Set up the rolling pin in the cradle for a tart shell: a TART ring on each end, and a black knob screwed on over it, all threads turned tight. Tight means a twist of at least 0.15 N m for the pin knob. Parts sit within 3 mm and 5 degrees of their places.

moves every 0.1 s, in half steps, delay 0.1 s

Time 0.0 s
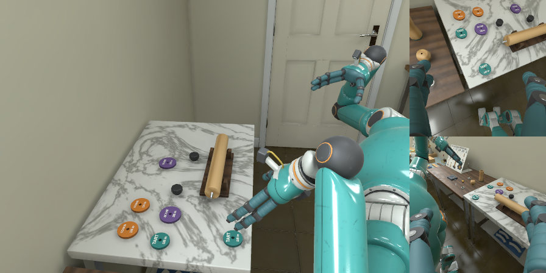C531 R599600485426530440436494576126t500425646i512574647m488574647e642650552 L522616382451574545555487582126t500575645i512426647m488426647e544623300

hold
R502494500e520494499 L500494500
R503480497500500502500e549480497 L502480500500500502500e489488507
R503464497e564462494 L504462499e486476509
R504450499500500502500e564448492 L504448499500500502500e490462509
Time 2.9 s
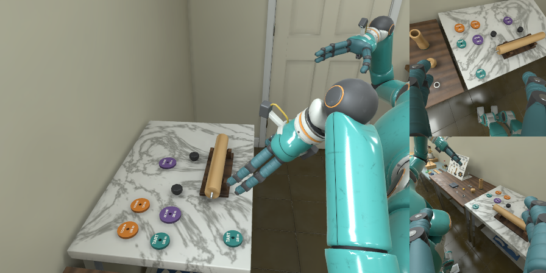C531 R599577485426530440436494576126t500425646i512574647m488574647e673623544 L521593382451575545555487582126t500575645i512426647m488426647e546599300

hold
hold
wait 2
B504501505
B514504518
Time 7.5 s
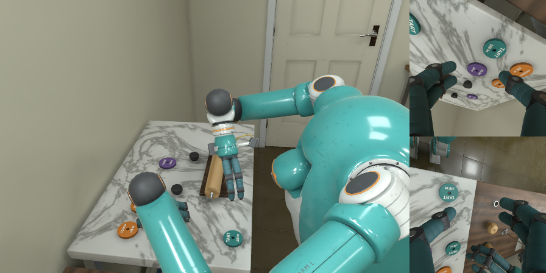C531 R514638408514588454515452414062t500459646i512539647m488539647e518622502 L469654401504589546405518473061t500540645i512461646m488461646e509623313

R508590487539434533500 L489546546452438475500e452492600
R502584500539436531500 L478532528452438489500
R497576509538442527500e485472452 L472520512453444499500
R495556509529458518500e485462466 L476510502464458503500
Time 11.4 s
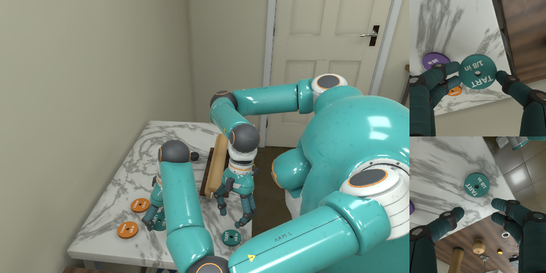C531 R513656408487598488576503436039t500471645i512528646m488528646e511610488 L463655405473596512444494417049t500534645i512467646m488468646e499616329

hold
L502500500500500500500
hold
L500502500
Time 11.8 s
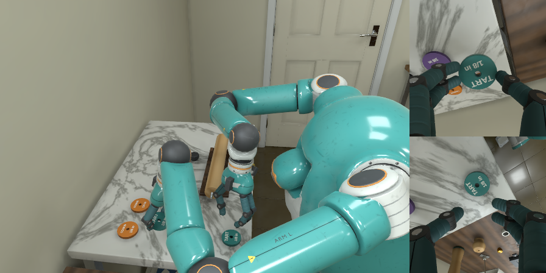C531 R513656408487598488576503436040t500471645i512528646m488528647e511610488 L463656405473595512444495418049t500534645i512467646m488468646e499617328

hold
R500506500t500494500i500506500m500506500 L500500500
R500522502503500495500t500489500i500511500m500511500
R498542502508500489500
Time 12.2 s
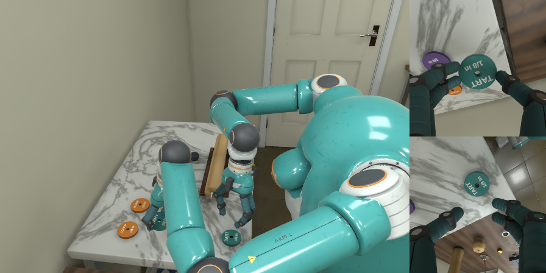C531 R513657408487598488576503436042t500470645i512529646m488529647e511610488 L463656405473595512444495417049t500534645i512467646m488468646e499617328

R497564505514502484500
R497576505514502484500
R499570504510500488500
R499554504505500493500
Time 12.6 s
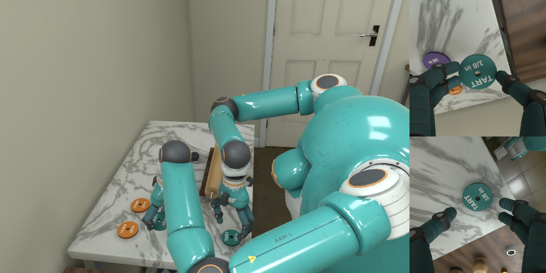C531 R513669409497600497576500435061t500460645i512538646m488538647e512616485 L463656405473595512444495417049t500534645i512467646m488468646e499617328

R498534502
R498518500
hold
R500506500
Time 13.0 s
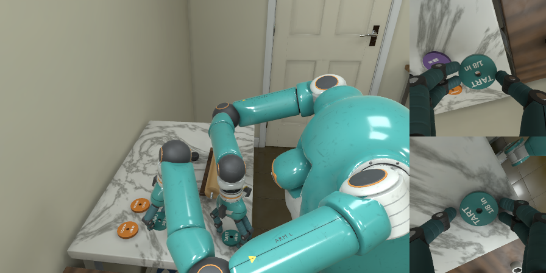C531 R513677409501600499576499435061t500460645i512538646m488538646e513620484 L463655405473595512444495417049t500534645i512467646m488468646e499616328

Ri500501501
Rm500501501
hold
Rt500500501m500502501
Rt500506500i500494500m500494500
R498506500500500500500t500501500i500499500m500499500
Rt500505500i500496500m500496500
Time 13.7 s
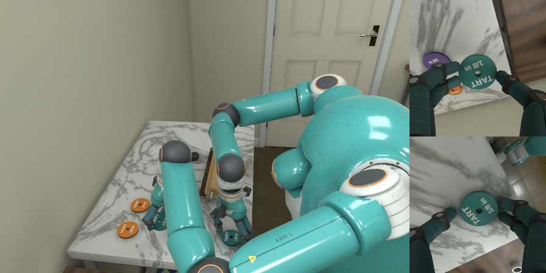C531 R513677409501600499576499435061t500460646i512538647m488538647e513620484 L463656405473596512444495417049t500534645i512467646m488468646e499617328

Rt500509499i500494499m500493499
Rt500510499i500492499m500492499
Rt500510498i500492499m500492499
R502506498500500498500t500510499i500493500m500493500
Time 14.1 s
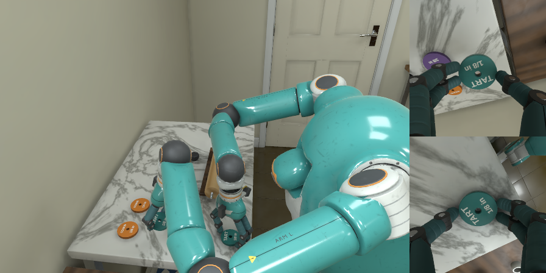C531 R512677409501600499576499435052t500464645i512533646m488533646e513620485 L463656405473596512444495417049t500534645i512467646m488468646e499617328

Rt500510499
R502506500i500493500
Ri500493499m500494499
R502504500
R502498500
R502486500
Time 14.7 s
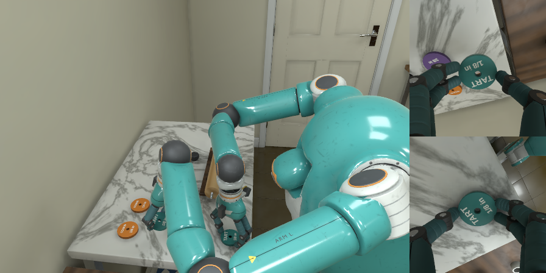C531 R513677409501600499576499435049t500465645i512532646m488531646e513620484 L463656405473596512444495417049t500534645i512467646m488468646e499617328

R500470500
R500452500497500505500
R500438498491500509500
R500426498486500516500
